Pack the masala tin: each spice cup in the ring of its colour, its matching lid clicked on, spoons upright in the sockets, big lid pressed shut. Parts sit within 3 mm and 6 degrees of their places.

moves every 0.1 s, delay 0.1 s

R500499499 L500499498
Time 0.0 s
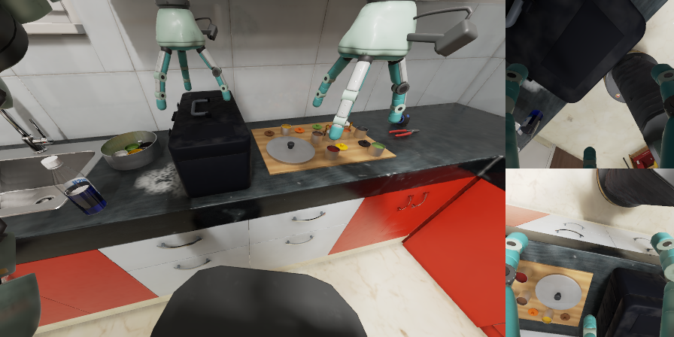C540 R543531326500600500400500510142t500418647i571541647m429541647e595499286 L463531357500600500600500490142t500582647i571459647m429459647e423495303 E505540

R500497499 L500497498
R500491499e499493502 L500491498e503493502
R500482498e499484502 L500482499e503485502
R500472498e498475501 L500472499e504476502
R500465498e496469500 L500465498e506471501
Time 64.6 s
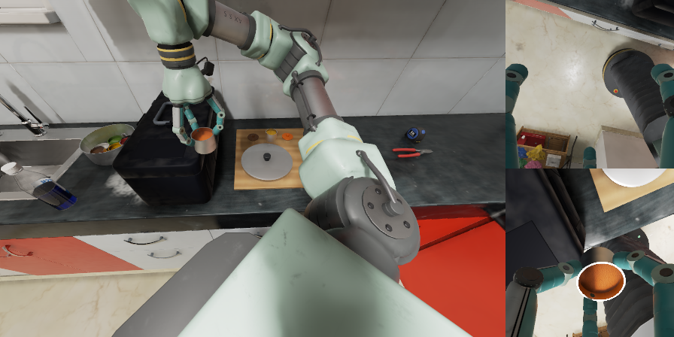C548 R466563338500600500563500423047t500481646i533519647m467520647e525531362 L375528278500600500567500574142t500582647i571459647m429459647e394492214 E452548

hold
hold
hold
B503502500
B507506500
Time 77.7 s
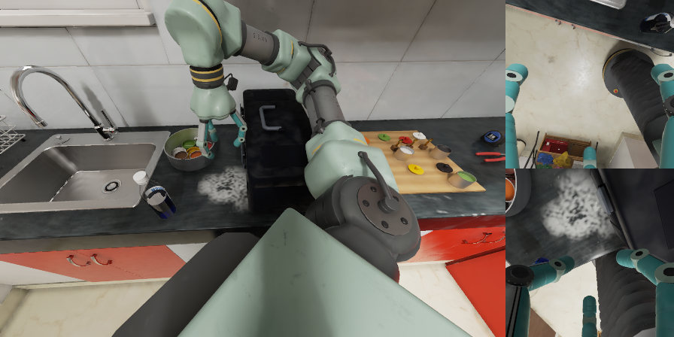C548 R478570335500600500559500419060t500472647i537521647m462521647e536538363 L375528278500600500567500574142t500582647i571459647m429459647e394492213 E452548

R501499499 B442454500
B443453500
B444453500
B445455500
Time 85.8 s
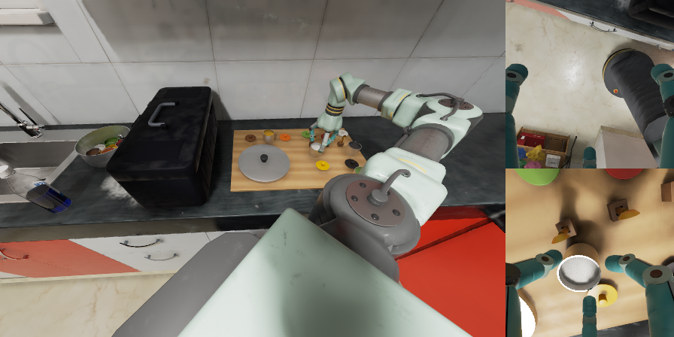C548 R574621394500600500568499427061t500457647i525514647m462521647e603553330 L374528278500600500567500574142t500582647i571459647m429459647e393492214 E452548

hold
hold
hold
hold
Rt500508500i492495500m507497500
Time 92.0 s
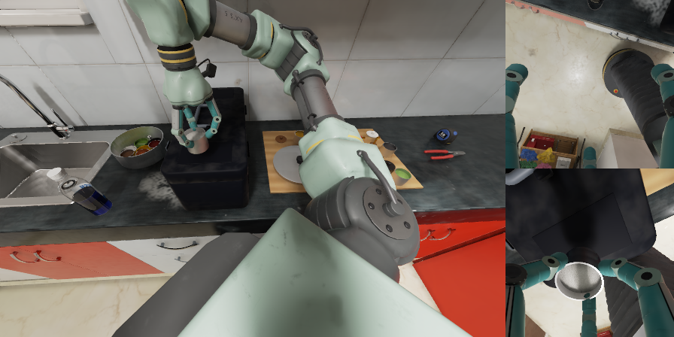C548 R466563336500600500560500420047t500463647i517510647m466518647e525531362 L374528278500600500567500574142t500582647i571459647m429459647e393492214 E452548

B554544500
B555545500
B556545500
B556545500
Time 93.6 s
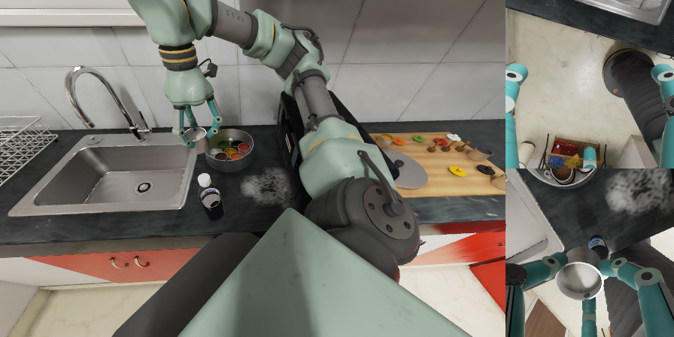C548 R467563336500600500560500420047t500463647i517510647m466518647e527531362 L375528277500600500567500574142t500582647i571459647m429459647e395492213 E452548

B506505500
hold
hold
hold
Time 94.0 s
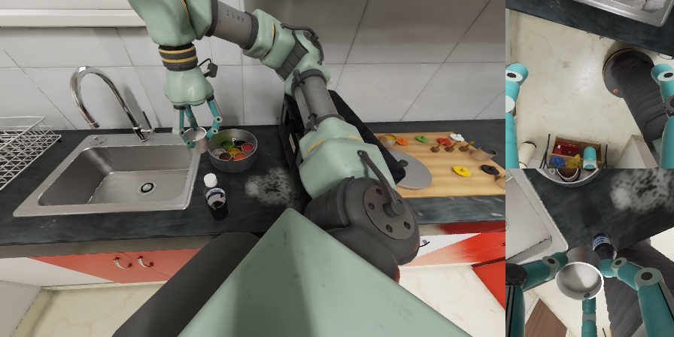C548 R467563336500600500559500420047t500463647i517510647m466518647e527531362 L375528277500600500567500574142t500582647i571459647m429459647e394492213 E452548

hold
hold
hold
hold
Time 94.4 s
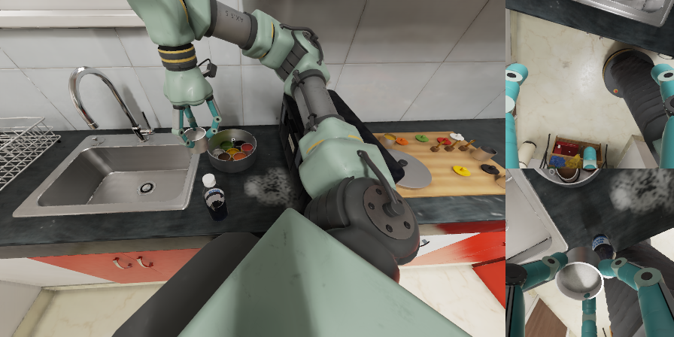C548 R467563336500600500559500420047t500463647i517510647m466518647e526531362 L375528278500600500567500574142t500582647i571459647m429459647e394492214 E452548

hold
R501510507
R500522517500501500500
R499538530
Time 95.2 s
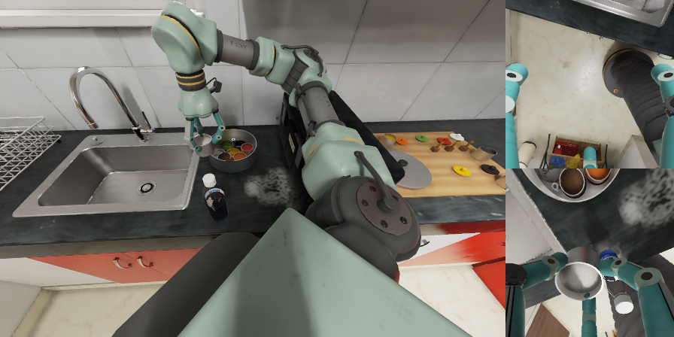C548 R466581352500600500558500419047t500463647i517510647m466518647e532541364 L375528278500600500567500574142t500582647i571459647m429459647e394492213 E452548

R499539563
R498535567501502500500
R498533568501502500500
R497531569501503500500
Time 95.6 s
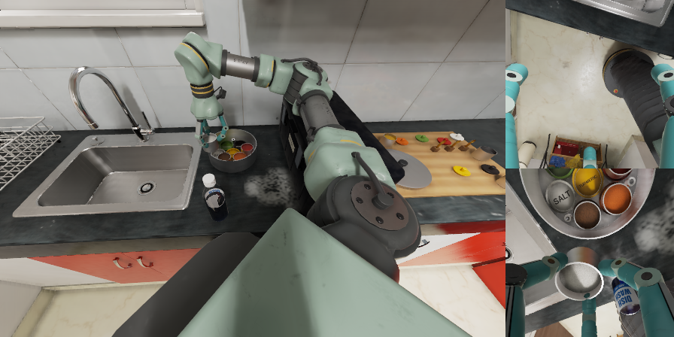C548 R465593372500600499556499417047t500463647i517510647m466518647e534547364 L375528278500600500567500574142t500582647i571459647m429459647e394492213 E452548

R497530565
R498530552
R499528534
R500519518
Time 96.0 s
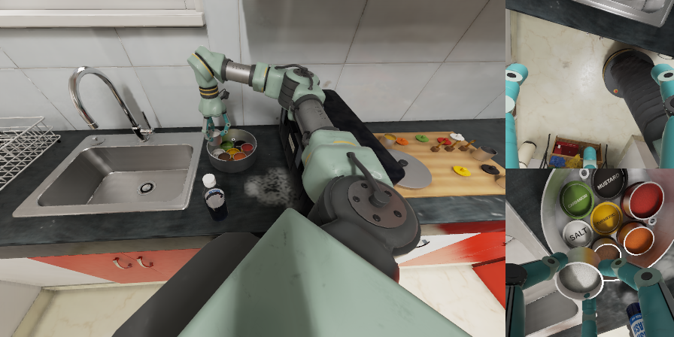C548 R464603390500600499555499416047t500463647i517510647m466518647e530551364 L375528278500600500567500574142t500582647i571459647m429459647e394492213 E452548

hold
R500502501
hold
hold
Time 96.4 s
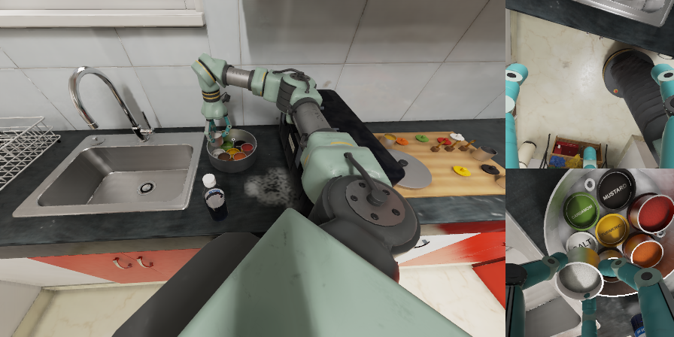C548 R464606392500600500555500416047t500463647i517510647m466518647e529552364 L375528278500600500567500574142t500582647i571459647m429459647e394492213 E452548

hold
R498509499
R497520500
R497532500
R498539500
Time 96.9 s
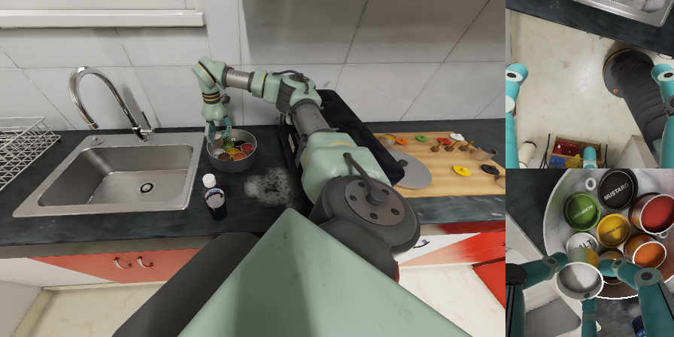C548 R463610392500600500555500416047t500463647i517510647m466518647e528555364 L375528278500600500567500574142t500582647i571459647m429459647e394492213 E452548

R499536499
R500530499
R501522498
R501517498
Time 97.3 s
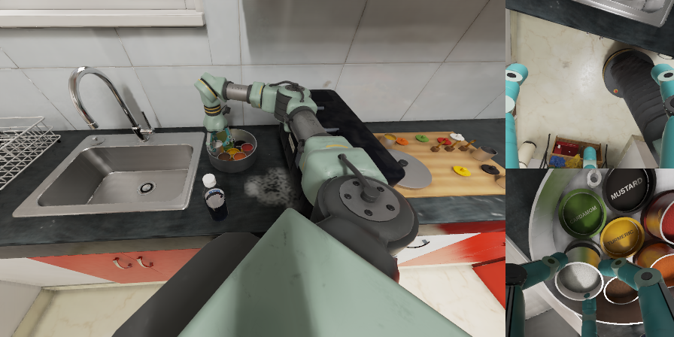C548 R463621393500600499555500416047t500463647i517510647m466518647e528561364 L375528278500600500567500574142t500582647i571459647m429459647e394492213 E452548

hold
hold
hold
hold
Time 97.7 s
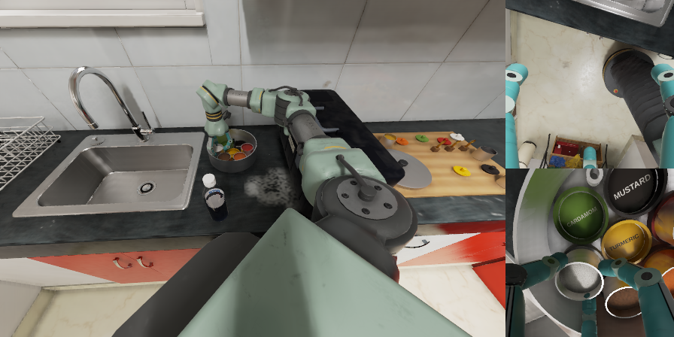C548 R463625393500600500555500416047t500463647i517510647m466518647e528562364 L375528278500600500567500574142t500582647i571459647m429459647e394492213 E452548

Rt500487500i508504500m494503500
Rt500483499i506504499m491505500
Rt500483499i506504499m489506500
R500499499t500496500i505503500m494504500
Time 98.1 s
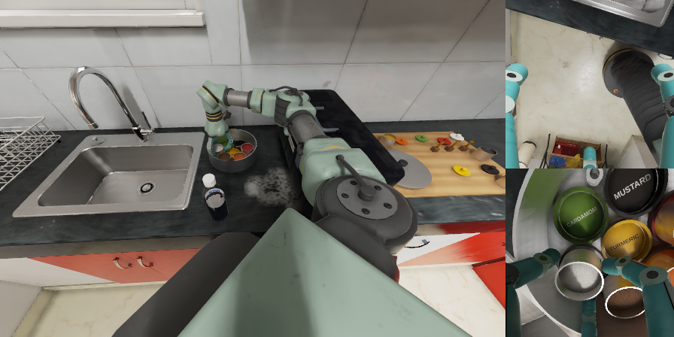C548 R463625393500600500555500416064t500451646i522513646m461521647e528562364 L375528278500600500567500574142t500582647i571459647m429459647e394492213 E452548

Rt500503501i502501501
Rt500509501m501500500
Ri499499501m504498500
Rm506495500
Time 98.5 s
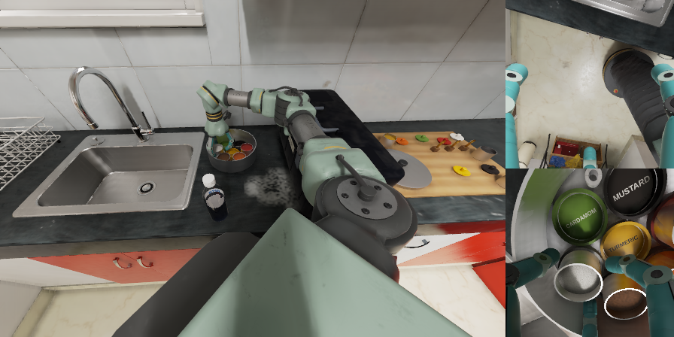C548 R463625393500600500555500416061t500457647i524515647m461523647e528562364 L375528278500600500567500574142t500582647i571459647m429459647e394492213 E452548

Rm507493500
Rm503496500
Rm499501500
Ri501500500m495504499
Rm493506499
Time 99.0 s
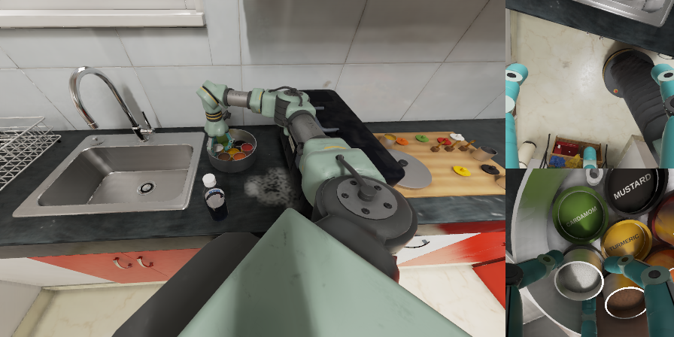C548 R463625393500600500555500416057t500458647i523514647m465519647e528562364 L375528278500600500567500574142t500582647i571459647m429459647e394492213 E452548

Rm497503500
R500496498m499501500
R500484497m501499501
R500469496m502498501
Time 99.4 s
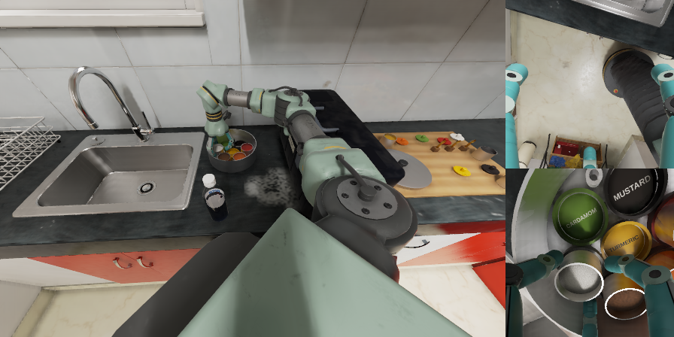C548 R463625393500600500555500416060t500458647i524514647m462522647e528562364 L375528278500600500567500574142t500582647i571459647m429459647e394492213 E452548

R502451492501501500500m502498500
R505441483500502500500m501499500
R509443467500505500500
R513450451500508500500m499501500e520483501
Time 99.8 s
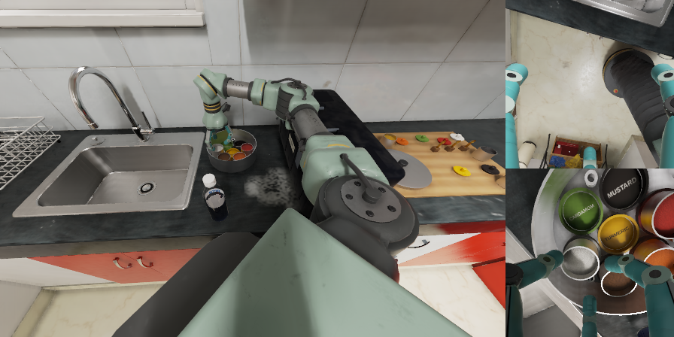C548 R464611390500600500554500416058t500458647i524514647m464521647e531554364 L375528278500600500567500574142t500582647i571459647m429459647e394492213 E452548

R517458439500510499500
R518462434500511499500
R519463432499512500500
R519463432499512500500
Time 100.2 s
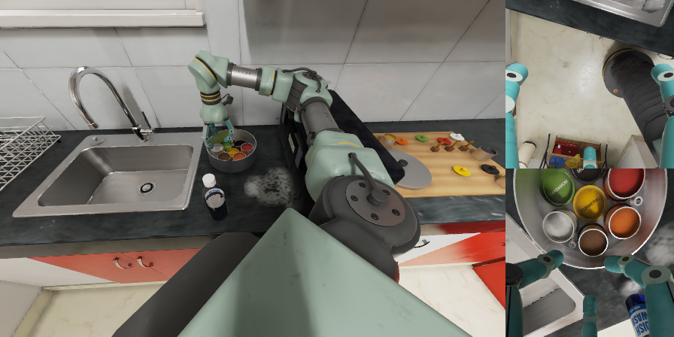C548 R468598373500600501545501411059t500458647i524514647m463521647e538550364 L375528278500600500567500574142t500582647i571459647m429459647e394492213 E452548

R518460433499512500500
R518457435499512499500
R516452439499511499500
R515450443499510499500
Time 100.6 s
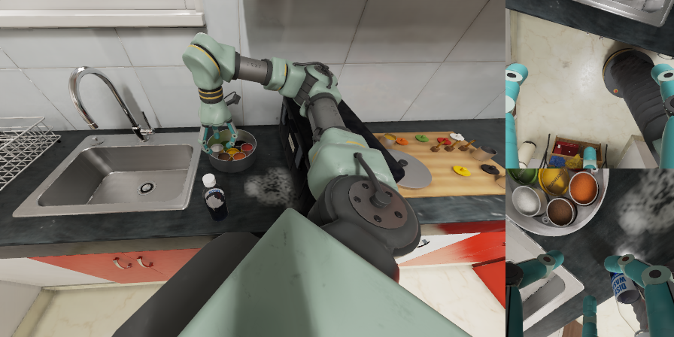C548 R474585353499600501533501406059t500458647i524514647m463522647e540545364 L375528278500600500567500574142t500582647i571459647m429459647e394492214 E452548

R512455453499509499500
R510463463500507500500
R506476477
R504487487
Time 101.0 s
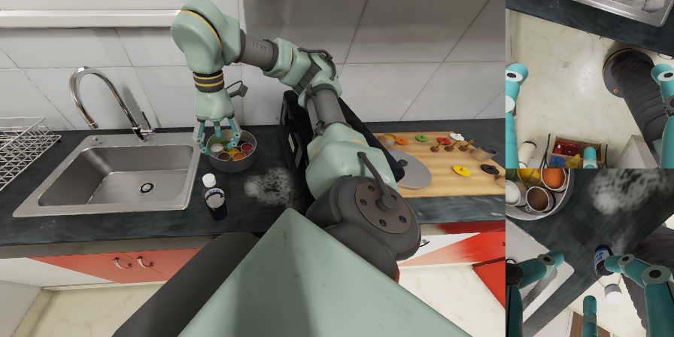C548 R477572339500600501524501403059t500458647i524514647m463522647e537539364 L375528278500600500567500574142t500582647i571459647m429459647e394492214 E452548

R502494494499501500500
hold
hold
hold
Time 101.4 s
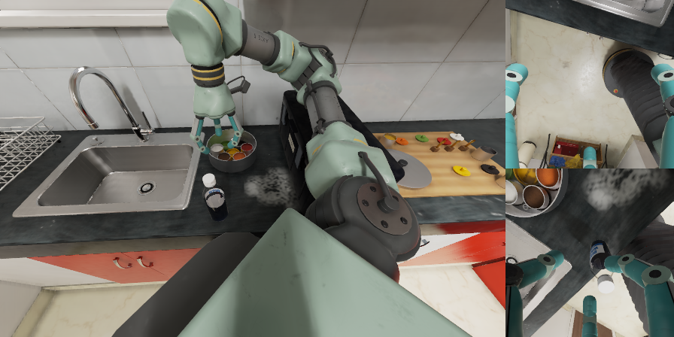C548 R478570337499600500523500403059t500458647i524514647m463522647e537539363 L375528278500600500567500574142t500582647i571459647m429459647e394492214 E452548

B499499500
B495496500
B488491500
B482486500
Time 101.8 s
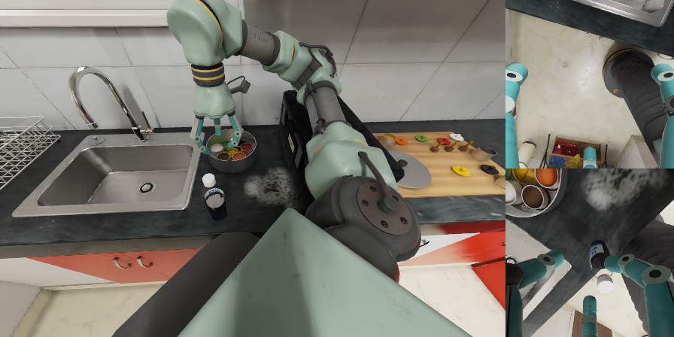C548 R478571337500600500523500403059t500458647i524514647m463522647e539539363 L375528278500600500567500574142t500582647i571459647m429459647e396492213 E452548

B476481500
B470477500
R503499500500500500500 B465473500
B461469500
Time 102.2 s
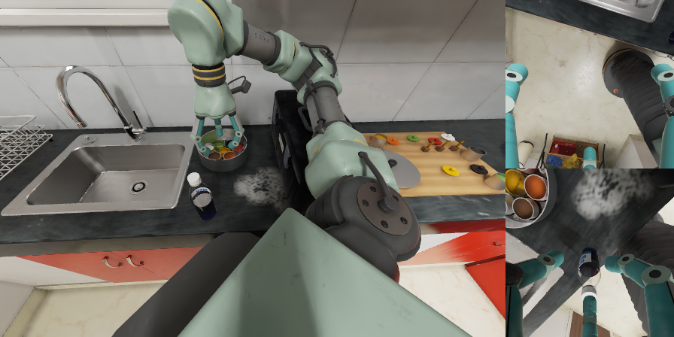C548 R479570337500600500523500403059t500458647i524514647m463522647e541538363 L375528277500600500567500574142t500582647i571459647m429459647e397492213 E452548

R500499500 L501500500 B456465499
B452463499
B449460500
B447458500
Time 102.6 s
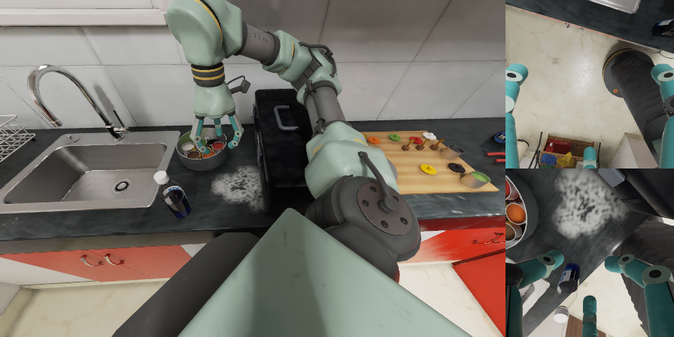C548 R478570337500600500523500403059t500458647i524514647m463522647e541538363 L375528278500600500567500574142t500582647i571459647m429459647e398492213 E452548

B444456500
B443456499
B442455500
B442455500
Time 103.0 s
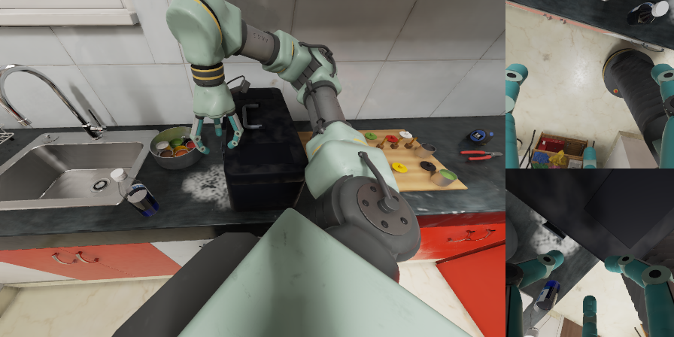C548 R478570337500600500523500403059t500458647i524514647m463522647e541538363 L375528278500600500567500574142t500582647i571459647m429459647e398492213 E452548

B443455500
B445457499
B447458499
B449460500
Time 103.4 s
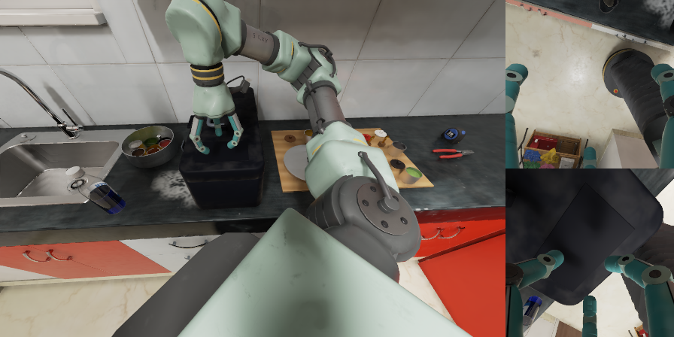C548 R478570337500600500523500403059t500458647i524514647m463522647e540538363 L375528278500600500567500574142t500582647i571459647m429459647e397492214 E452548

B453463500
B457467500
B461470499
B466473500
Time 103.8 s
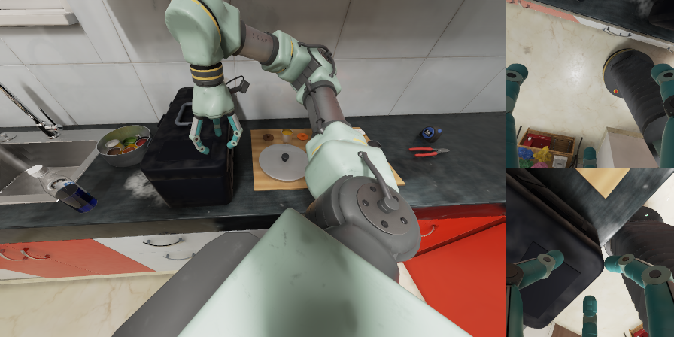C548 R477570337500600500523500403059t500458647i524514647m463522647e538538363 L374528278500600500567500574142t500582647i571459647m429459647e395493214 E452548

B471477500
B477482500
B483487500
B489492500
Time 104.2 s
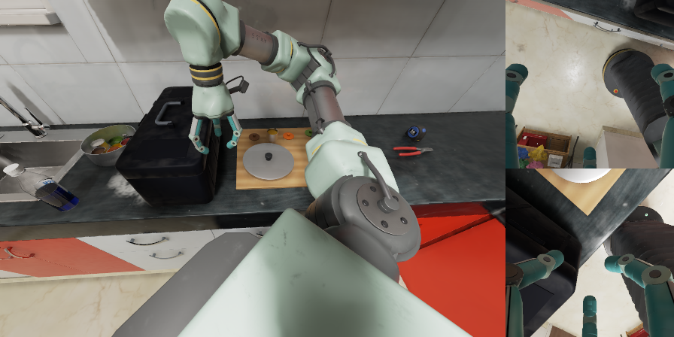C548 R477570337500600500523500403059t500458647i524514647m463522647e536538363 L374528278500600500567500574142t500582647i571459647m429459647e393493214 E452548

B495496500
hold
hold
hold
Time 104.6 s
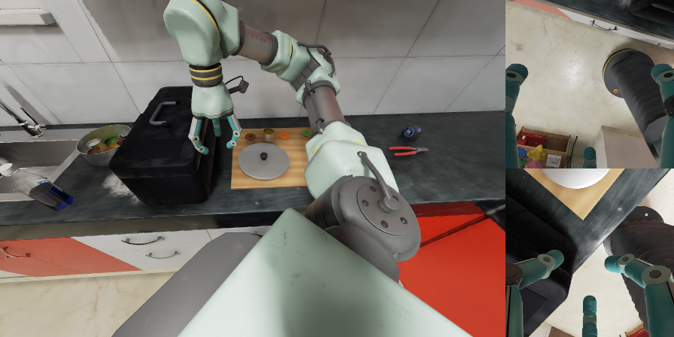C548 R477570337500600500523500403059t500458647i524514647m463522647e536538364 L374528278500600500567500574142t500582647i571459647m429459647e393493214 E452548

hold
hold
hold
hold
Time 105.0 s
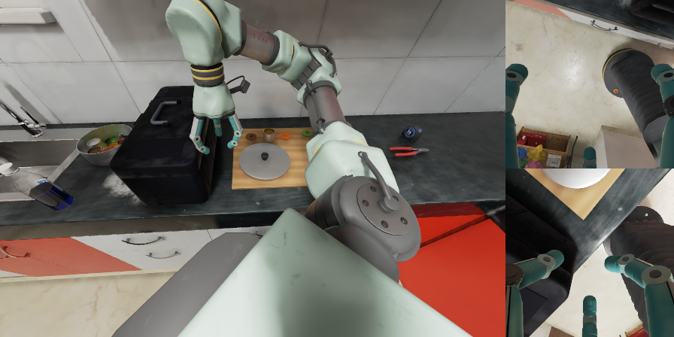C548 R478570337500600500523500403059t500458647i524514647m463522647e537538363 L375528278500600500567500574142t500582647i571459647m429459647e394492214 E452548

hold
hold
hold
hold
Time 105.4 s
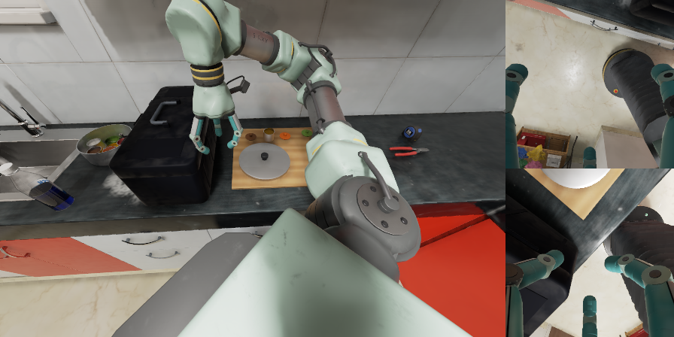C548 R478570337500600500523500403059t500458647i524514647m463522647e537538363 L375528278500600500567500574142t500582647i571459647m429459647e394492214 E452548

R513502503500502500500
R525507509500504500500
R542512517500507500500
R554516522500509500500
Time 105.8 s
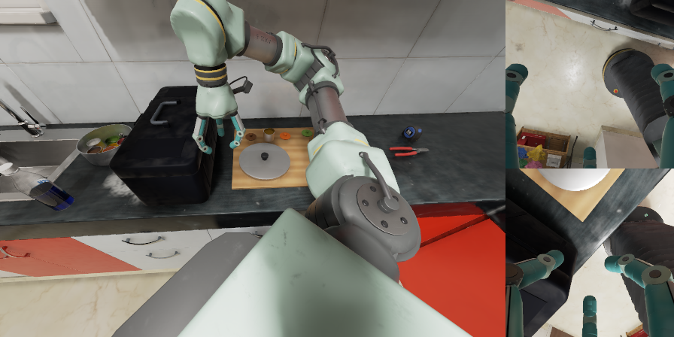C548 R482572339500600500520500402059t500458647i524514647m463522647e544540363 L375528278500600500567500574142t500582647i571459647m429459647e394492214 E452548

R562518525500510500500
R566520525500510500500
R567520523500510500500
R568520521500509500500
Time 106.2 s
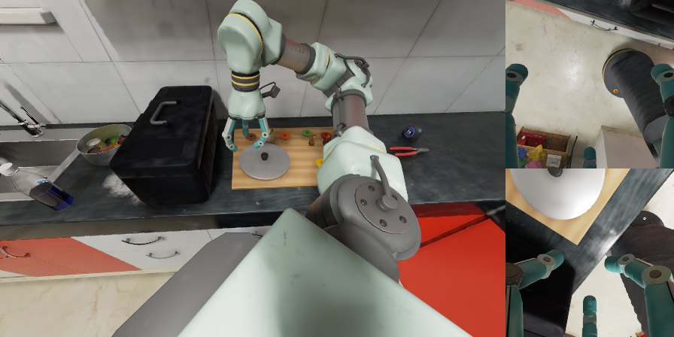C548 R500578347499600500510500401059t500458647i524514647m463522647e568545357 L375528278500600500567500574142t500582647i571459647m429459647e394492214 E452548

R569520518501509499500
R569520515501509499500
R570521512501510499500
R571520510500512500500
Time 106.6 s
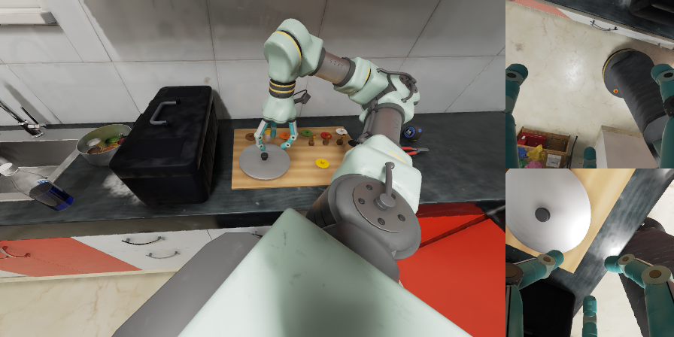C548 R521585353500600500500500400059t500458647i524514647m463522647e590549344 L375528278500600500567500574142t500582647i571459647m429459647e393492214 E452548

R571520507500513500500
R572520504500513500500
R571520502501512499500e546506441
R572520500501511499500e540506441
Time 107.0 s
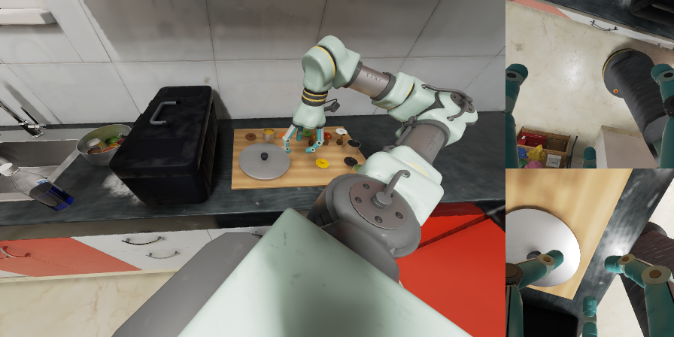C548 R543591356499600499487499401059t500458647i524514647m463522647e607551325 L374528278500600500567500574142t500582647i571459647m429459647e393493214 E452548

R572520499501511499500e532507441
R572520499500511500500e528506443
R572520499500511500500e522505448
R572521499500511500500e519505450
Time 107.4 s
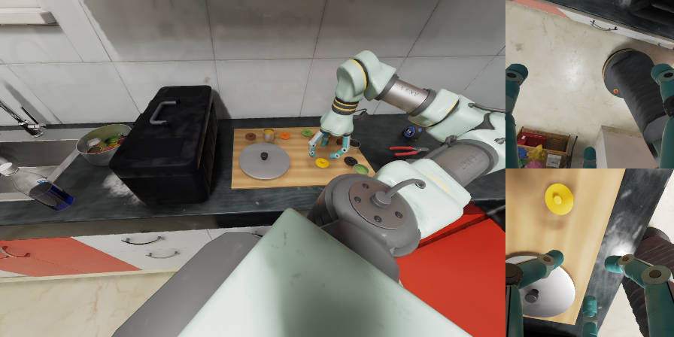C548 R565598357499600500475499403059t500458647i524514647m463522647e617553307 L374528278500600500567500574142t500582647i571459647m429459647e393492214 E452548

R572521499501510499500e515504454
R572521498501510499500e511503461
R571520498500510499500e508505467
R569519498500510499500
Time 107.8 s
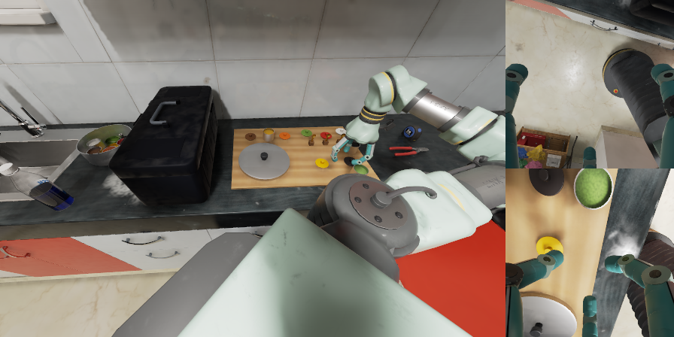C548 R587605357499600500465500406059t500458647i524514647m463522647e621555294 L374528278500600500567500574142t500582647i571459647m429459647e393493214 E452548

R559516499500509499500
R546513498501507499500
R529507499
R515503498
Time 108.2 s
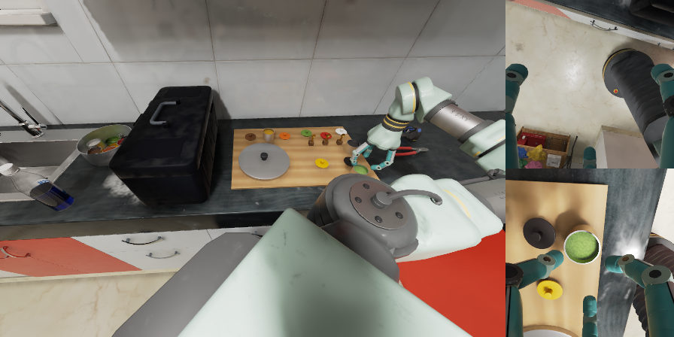C548 R605611357500600500456499410059t500458647i524514647m463522647e622556288 L374528278500600500567500574142t500582647i571459647m429459647e393493214 E452548

R506500499500501500500
hold
hold
hold
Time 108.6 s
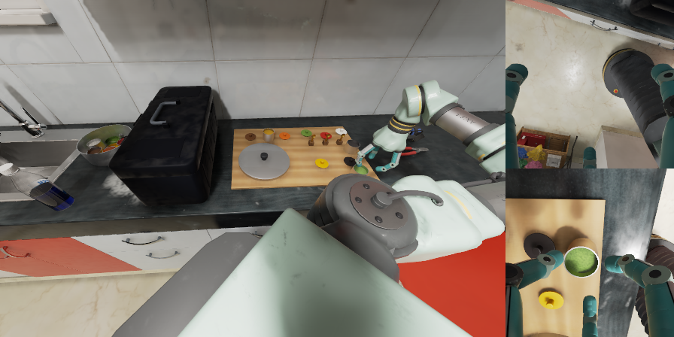C548 R608611357500600500455500411059t500458647i524514647m463522647e622556288 L374528278500600500567500574142t500582647i571459647m429459647e393493214 E452548

R498507499
R497515499
R497524499
R498528499
